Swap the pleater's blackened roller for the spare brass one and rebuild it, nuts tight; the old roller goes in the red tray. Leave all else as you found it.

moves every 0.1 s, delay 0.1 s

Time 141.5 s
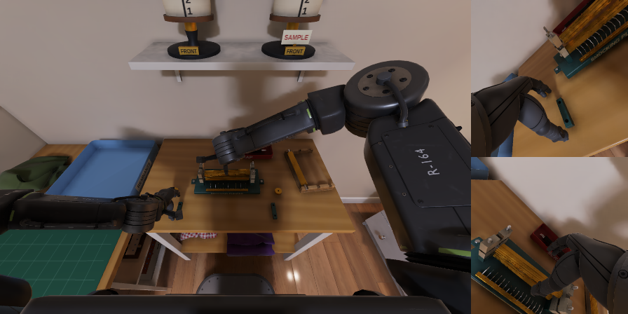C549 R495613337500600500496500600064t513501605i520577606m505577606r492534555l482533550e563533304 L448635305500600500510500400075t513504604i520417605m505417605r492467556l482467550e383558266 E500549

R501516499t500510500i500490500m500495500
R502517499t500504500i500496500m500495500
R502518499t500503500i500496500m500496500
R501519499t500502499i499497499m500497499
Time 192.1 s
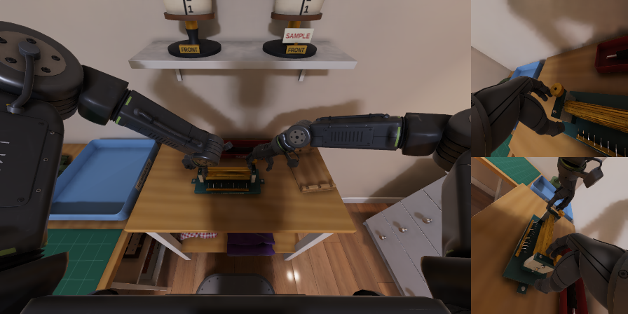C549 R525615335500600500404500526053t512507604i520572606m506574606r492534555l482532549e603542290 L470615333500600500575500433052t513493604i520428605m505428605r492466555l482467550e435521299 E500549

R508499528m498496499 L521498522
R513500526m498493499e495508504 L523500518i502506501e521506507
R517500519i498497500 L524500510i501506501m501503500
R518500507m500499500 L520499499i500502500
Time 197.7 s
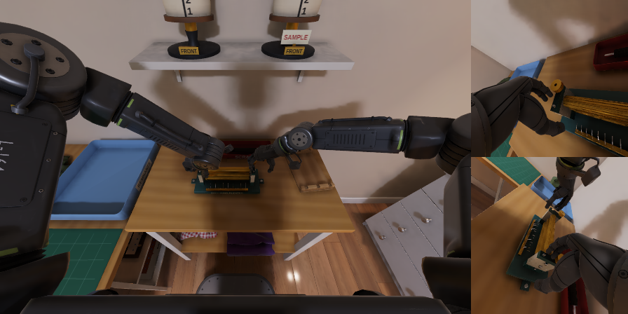C549 R526616334500600501404500527052t512507604i521572605m505571605r492534555l482532549e605543289 L470616332500600500574500433052t513493604i520428605m504428605r492466555l482467550e435521300 E500549

R501499522 L512498520
R506499526m499497500 L518498521
R510499528m497494500 L523499521
R515500523m497492500 L524500514i502506501
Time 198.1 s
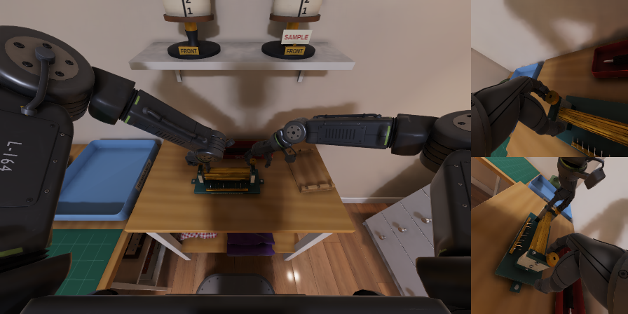C549 R525616340500600500403500526056t512507604i520573605m507577605r492534555l482532549e601545292 L472616338500600500575500434055t513493604i519424605m505428605r492466555l482467550e438523301 E500549

R518500514i499494501m499497500 L523500504m501505500
R516500501 L516499493i500501500m501506500
R512498490m501501500 L507499485
R504498480i500500499e511494491 L496499480m500501500
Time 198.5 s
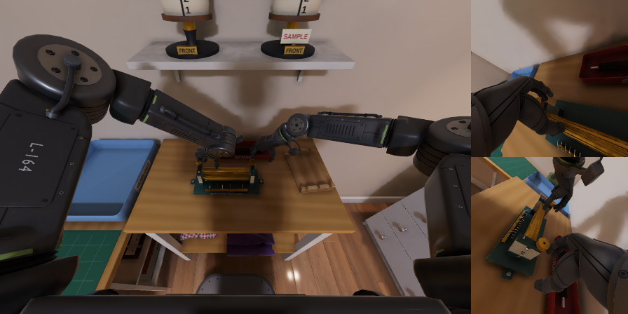C549 R530616346500600500404500526052t512507604i520571606m505570605r492534555l482532549e601548291 L479616340499600500575500434052t513493604i520429606m505428605r492466555l482467550e442525301 E500549

R499499474i500501500e508492493 L488500477i500499500m499500500
R492500469i502501500m500501500e506491494 L480500475m498501500e487492495
R487500466i503503500e504492496 L473500473m494501500
R481500471 L469501480
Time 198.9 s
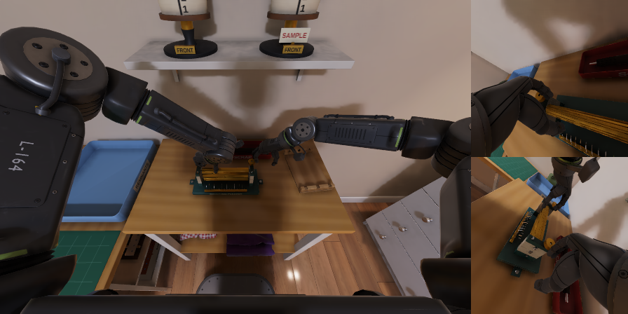C549 R530616339499600501404499528050t512507604i516568605m505571605r492534555l482532549e604545286 L477615334500600500573501432050t513493604i521430605m511431605r492466555l482467550e439522299 E500549

R478503479i502502500 L472503492m495494501
R480505494i501500500m505509502 L481503505i499495500m499498500
R486504508m503509501 L492502514m501499500
R495501518m500502500 L504500519
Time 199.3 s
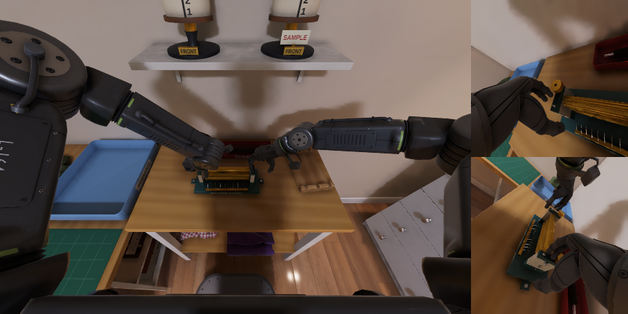C549 R526616334500600501404500527052t512507604i520572605m505571605r492534555l482532549e605543290 L470616332500600500574500433052t513493604i520429605m504428605r492466555l482467550e436521300 E500549

R499499521m499499500 L513498521m501500500
R492497519 L518498520
R484496514m498495499 L521498520i502504500
R485498507m499495499e485499510 L512500516i502507500
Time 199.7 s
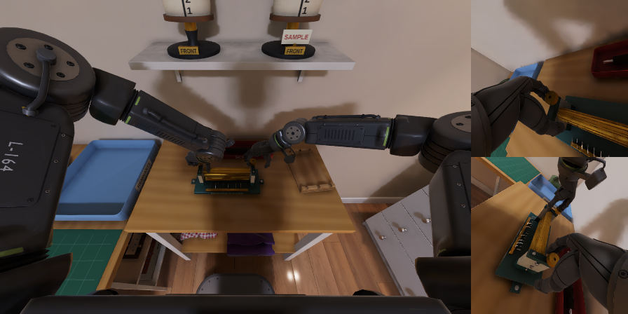C549 R524616340500600500403500526054t512507604i520572605m506575606r492534555l482532549e601546292 L472616338500600500575500434055t513493604i518423605m505427605r492466555l482467550e438523301 E500549

Rm500499500e489497507 L500499512i501503500m502506500
L485498503m501506500e490497497
L476497496i500499500m500502500e484494495
L480497494
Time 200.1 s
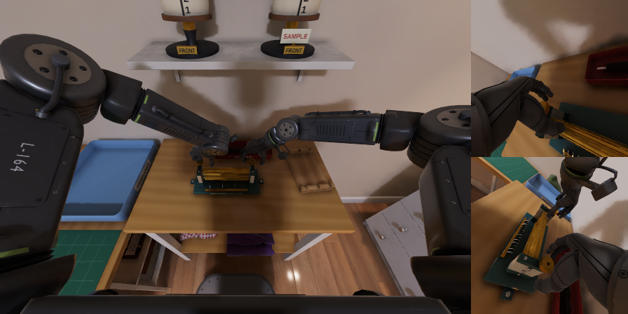C549 R520616341500600500404500526052t512507604i520572605m505571605r492534555l482532549e596544294 L473616342499600500575500434051t513493604i520429605m505429605r492466555l482467550e438524301 E500549

R499499499 Lm500499500
hold
hold
L500500499
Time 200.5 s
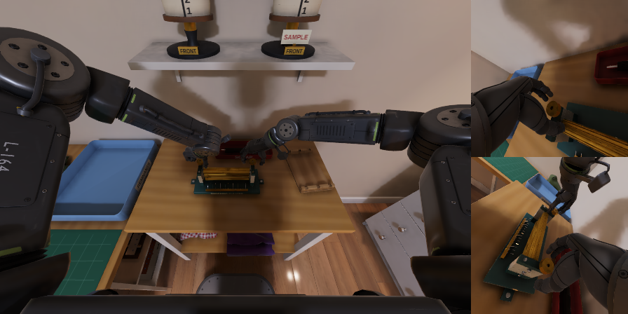C549 R520616342500600500404500526052t512507604i520572605m505571605r492534555l482532549e597544294 L469616342500600500575500433052t513493604i520429605m505429605r492466555l482467550e435523300 E500549

hold
Rt500506500i500495500m500495500 Lt500495500i500506500m500505500
hold
Ri500495500m500495500 Lt500495500i500505500m500505500
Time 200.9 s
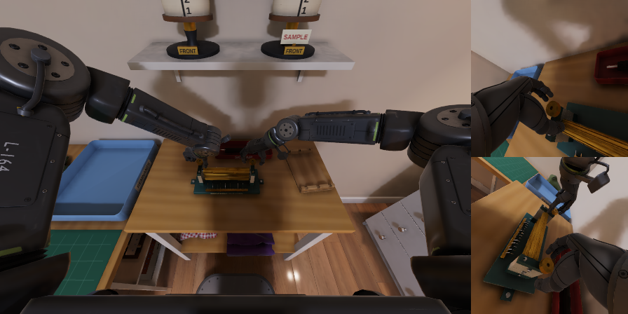C549 R520616342500600500404500526047t512510604i520569605m505569605r492534555l482532549e597544294 L468616342500600500575500433047t513491604i520432605m505431605r492466555l482467550e435523300 E500549

Rt500504500i500495500m500495500 Lt500496500i500505500m500505500
Rt500504500i500495500m500495500 Lt500496500i500505500m500505500
Rt500504500i500495500m500495500 Lt500496500i500505500m500505500
Rt500504500i500495500m500495500 Lt500496500i500505500m500505500
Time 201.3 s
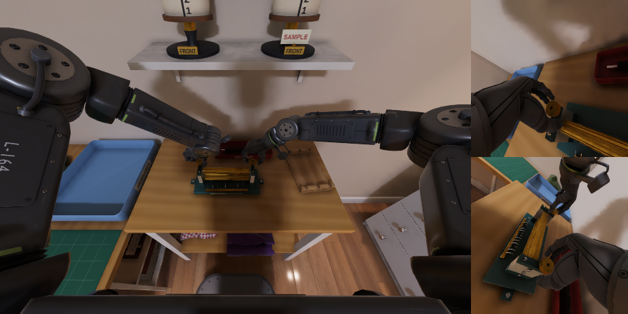C549 R520616342500600500404500526036t513515604i520563605m505563605r492534555l482532549e596544294 L468616342500600500575500433035t513486604i520438605m505437605r492466555l482467550e435523300 E500549

Rt500504500i500495500m500495500 Lt500496500i500505500m500505500
Rt500504500i500495500m500495500 Lt500496500i500505500m500505500
Rt500504500i500495500m500495500 Lt500496500i500505500m500505500
Rt500504500i500495500m500495500 Lt500496500i499505500m500505500
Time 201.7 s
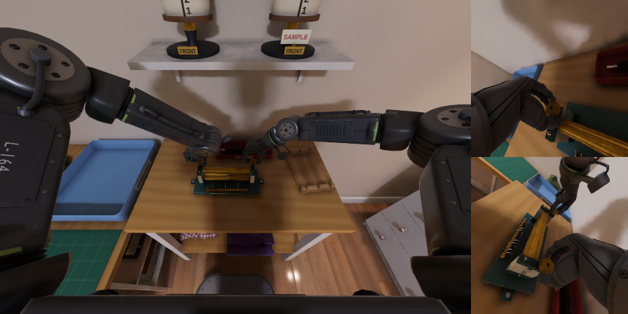C549 R520616342500600500404500526025t513519604i520557605m505557606r492534555l482532549e596544294 L468616342500600500575500433025t513481604i520444605m505444605r492466555l482467550e435523300 E500549

Rt500504500i500499500m500500499 Lt500495500i499500500m500506500
Rt500504499i499498499m500497498 Lt500495499i499503499m500503499
Rt501516496i499492498m500491497r500500498l500501499 Lt501484495i499509497m499507496r500500498l501500499
Rt502524491i498487496m499486495l501500498 Lt502479493i499512496m499510495l501500498
Rt502519494i498489497m499489496r500500497l501500498 Lr500500497
R500499499500508500500t501518494l501500498 L500499499500511500500i498512497m500510496l501500498
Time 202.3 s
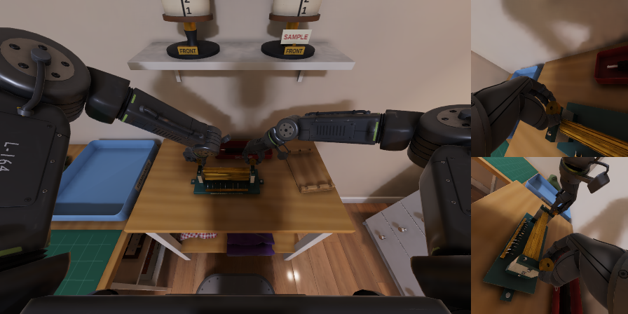C549 R520616342500600500404500526020t513523604i520554605m505555605r492534554l482533548e597544294 L468616342500600500575500433019t513478604i520445605m505446605r492466554l482467549e435523300 E500549

R500499500500523499500r500500498l500500498e496481500 L500499499500529500500r500500498l501500498e473503494
R501500499500535499500t501519493m500489495r500500498l500500498e495477500 L500499499500545500500r500500498e451514490
R500500499500541500500t503522492i499488496m500487494r500500498l500500498e497486499 L500499499500553499500t501480493i498512496m500510496r500500498l500500498e437526485
R500500499500543501500t505525490i498486495m500484493r500500498 L500499499500555499500t500476491i498515495m500512495r500500498l500500498e432534479
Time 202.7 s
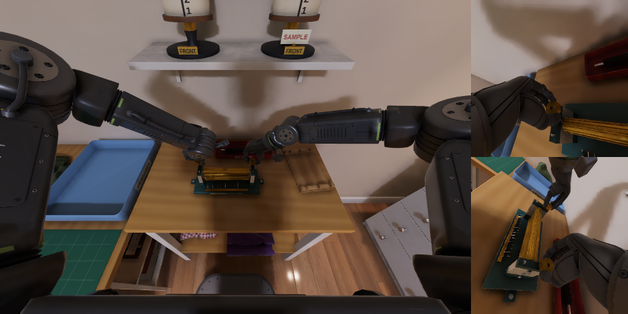C549 R520616342501600500411501546019t511524604i520555605m505556605r492534551l482533546e596540294 L468616342499600500554500416019t515477604i520445606m505447605r492467552l483467546e427524298 E500549

R500499499501545501500t507525490r500500498l500501498 L501499499500557500500t499473490i497517494m500513494r500500498e434538474
R501498500501540501500t510525490r500501498 L500499499501549500500t499473489r500499498l500499499e449533476
R501498500502526501500 L500499499502531500500t498473489l500499499
Rt513525490r500501499l500501499
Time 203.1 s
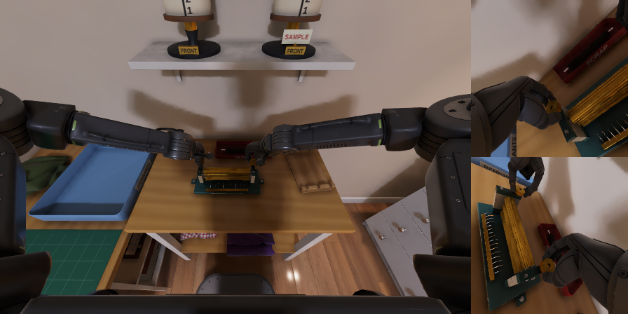C549 R520616341501600499444501583017t506524603i521552605m507556605r492534549l482533544e596541294 L469616342499600499492499400018t516477604i520445606m505448605r492467549l482467544e407535291 E500549

hold
Rt514526490m497483493r500501499 L502499499500501499500t495473489r499499499l500499499
hold
Rt515526489m498484493l500501500
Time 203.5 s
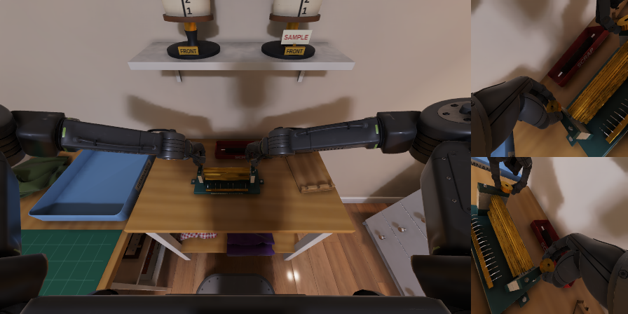C549 R520616341500600501453500588017t507524604i521552605m505555605r492535548l482534543e596542295 L468616342500600500480500402018t517477604i520445606m505448605r492465548l482465543e403538289 E500549

R502499500500502500500 L501499498500502500500t494473489r500499499
R501499500500514500500 L501499498500514500500e493506495
R501499500500526500500 L501499498500526500500e488508491
R500499499500525500500i496486495m501487494r499501499 L501499499500525500500t494473489
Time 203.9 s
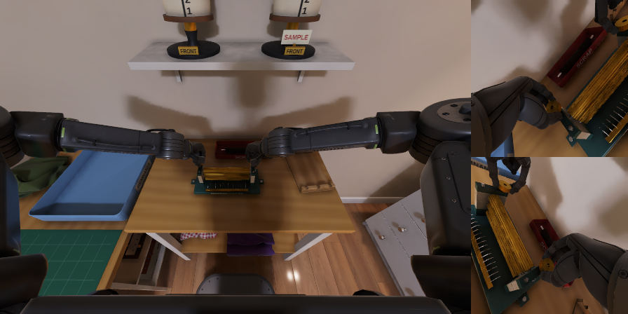C549 R520616342500600501457500590018t511524604i521553605m504554605r492535547l482535543e595542295 L468616342500600500476500403018t516477604i520445606m505448605r491464547l482465543e402538288 E500549

hold
Rt512528488i496487495
hold
Lt493473489
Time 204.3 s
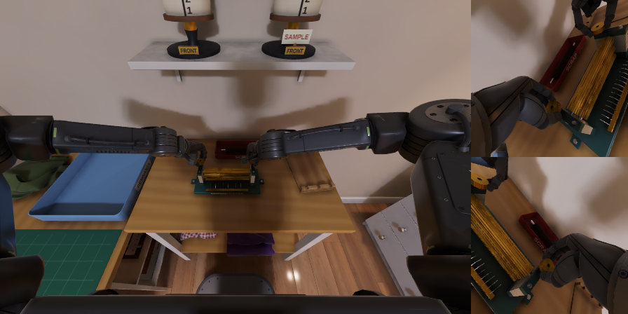C549 R520616342500600500477500597019t510523604i520553605m506555605r491536547l482535543e593543297 L469616342500600500456500410018t516477604i520445606m505448605r491464547l482465543e400539286 E500549

R500499499500501500500 L501498498500501500500
hold
hold
hold
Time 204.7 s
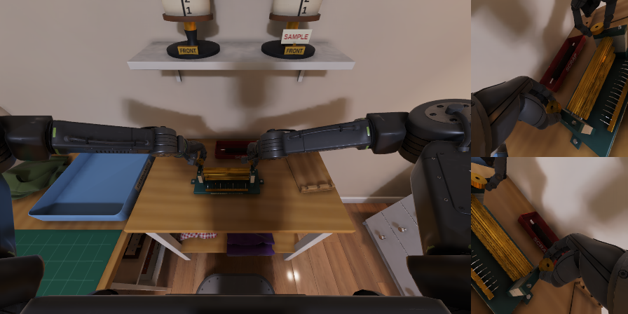C549 R520616342500600500477500597019t511523604i519554605m506554605r491536547l482535543e593543297 L468616342500600500456500410018t514477604i520445606m505448605r491464547l482465543e399539286 E500549

R500499498500518500500 L501500498500518501500e495507497
R500499498500535500500t513528488m498486494 L500500497499535501500e494508496
R499499498500546500500e462493516 L500499498500546500500e494512497
R499499498500547500500e453480516 L500499498500547499500e496520499
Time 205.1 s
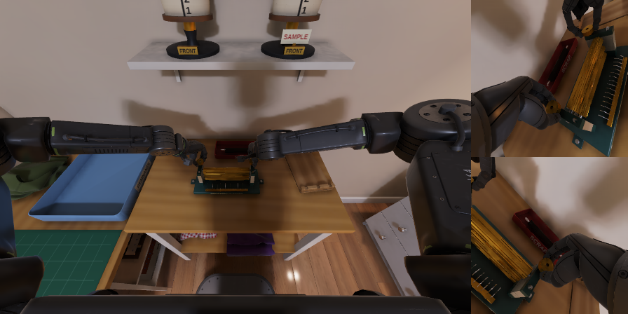C549 R520616342500600500494500600019t510523604i519554605m506554605r491536547l482535543e590544298 L468616342499600499441499419018t513477604i520445606m505447605r491464547l482465543e398540285 E500549

R500499498501535499500e460480512 L500499498501535498500t494474489
R502499498501520499500t501523490 Lt501478491i498520493m500511496
Rt491513494i499491496 Lt512482493m499512495
Rt491505499i499489497m500487495 Lt512488495i497519493
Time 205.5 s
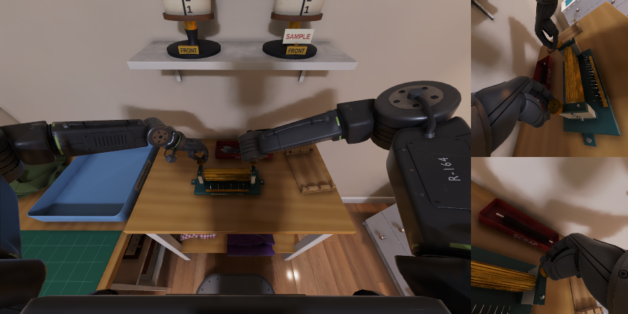C549 R520616341500600501537499593000t525544596i518549604m504550604r491536547l482535543e578538301 L469616341500600500413500451000t502461598i521446606m505453603r491464547l482465543e397545282 E500549

Ri499489496 L501498492t512486495i496519494m499511495
Rt492505498i499488496m500487494
Rt494502500i499490497m501489495r500500501 L501499492500501501500t512488496i497517495m501508496
Rt492487505i501503500m502502499r500499503l500500502 Lt511505502i498503498m502496499r500501503l500500502
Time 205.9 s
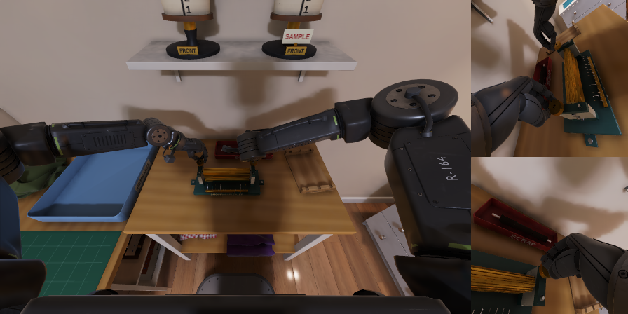C549 R520616341500600501539499592000t525545597i519549604m503549604r491536547l482535543e577538301 L469616341500600500412501452000t502461599i521446607m503455604r491464547l482465543e397545282 E500549

Rt489467508i501520501m501519501r501498507l501497504 Lt510526506i499486500m501478502r500502507l501502506
Rt488458508i502526501m501525501r500499504l501498506 L501499492t509535505i501479499m501472502r500501505l500501504
Rt486451506i500521500m500522500 Lt510534502i500479498m501473500
Rt484445504r500500502l500500503 Lt505518499i499489498m500487499r500500502l500500501
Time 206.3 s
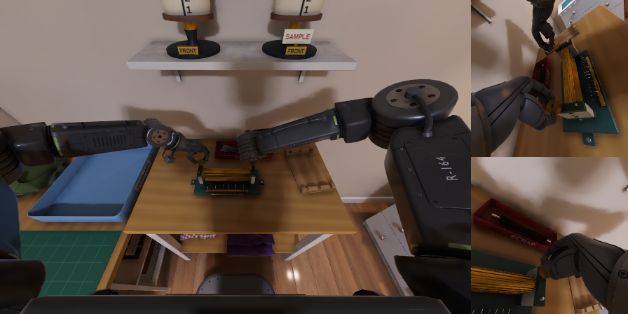C549 R520616342500600501539499592010t525543597i520565606m505565606r492534552l482533547e577538301 L469616341500600500412500453035t509482605i520434607m505436606r492466553l482467547e397545282 E500549

Rt481440500m500503500 Lt501505499i499497499m500496499
Rt489473496i500501500 Lt500499500l500500501
R501500501t500505500r500500501 L501500501r500500501l500500501
R500499501t504516503r500500501e496495500 L500499501r500500501l500500501
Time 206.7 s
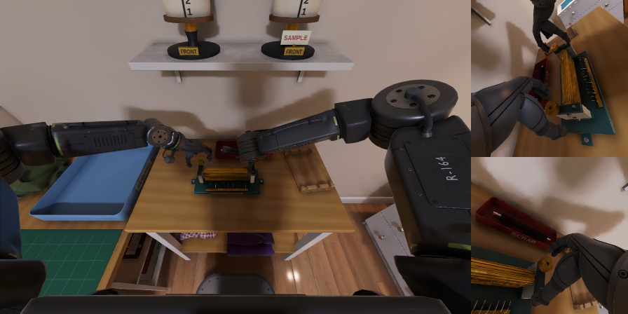C549 R520616342500600501538499592077t508486601i520575605m505576605r492534554l482533550e577539303 L468616342500600500412500453062t513498604i520424605m505424605r492466554l482467548e397546285 E500549

R500497500t504513503e496489499 L500497500
R500494498t502507501e495487499 L501494498
R501489498e495484498 L501489498
R501482498e495477496 L501482498
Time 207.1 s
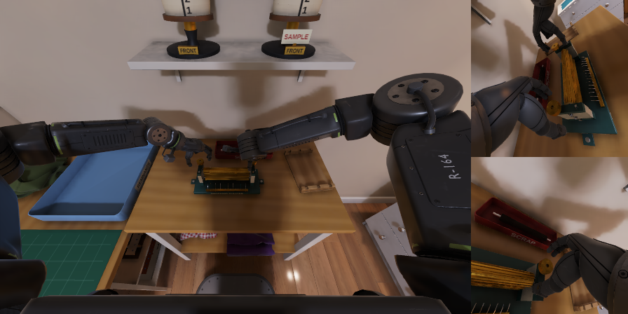C549 R520615342500600500538499592062t512502604i520575605m505576606r492534555l482533550e576536302 L468615342500600500412500453061t513498604i520424605m505424605r492466555l482467549e397545284 E500549

R507476495500499500500e502473492 L494476494500498500500
R520474486500498500500e519474486 L481474485500494500500
R535476475500496500500e537477479 L466476476500489500500
R547481467500495500500e550483472 L455482468500486500500
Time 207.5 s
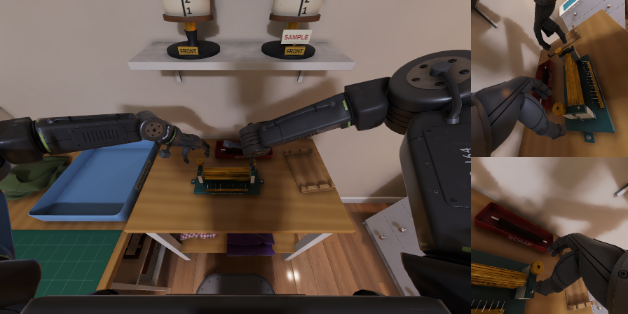C549 R522608340500600501537499593060t513503604i520575605m505576606r492534555l482533550e577527299 L466608340500600500413500450061t513498604i520424605m505424605r492466555l482467549e394542280 E500549

R552487463500494500500e556489467 L450487464500484500500
R553491463499494500500e559495462 L449490463500484500500
R547493466499495500500e553502463 L454492467499485500500
R537495473499496500500e545507467 L464495474499488500500
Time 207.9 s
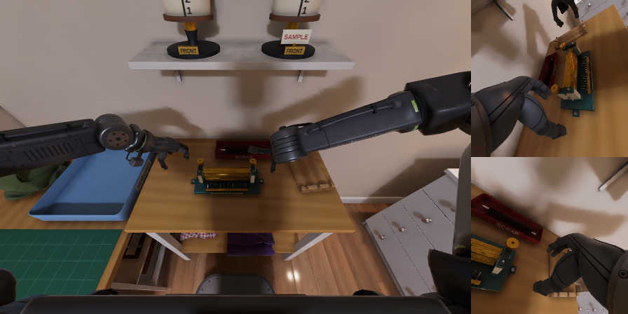C549 R539603329500600501531499595060t513503604i520575605m505576606r492534555l482533550e596522289 L449603329500600501423501436061t513498604i520424605m505424605r492466555l482467549e381542262 E500549

R525497482 L476497482499492500500
R514498491 L487499490
hold
hold
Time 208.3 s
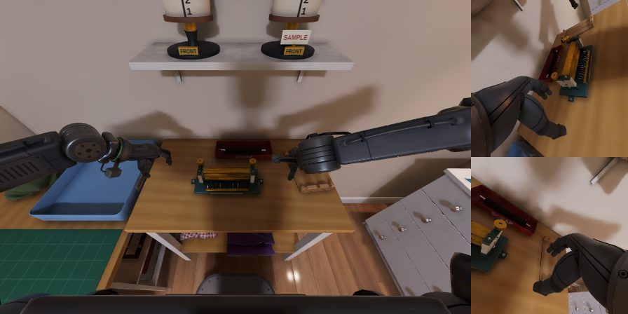C549 R549601322499600501527500596060t513503604i520575605m505576606r492534555l482533550e608524280 L439601323500600500431501427061t513498604i520424605m505424605r492466555l482467549e376546249 E500549

R500500499
hold
hold
hold
R501500499
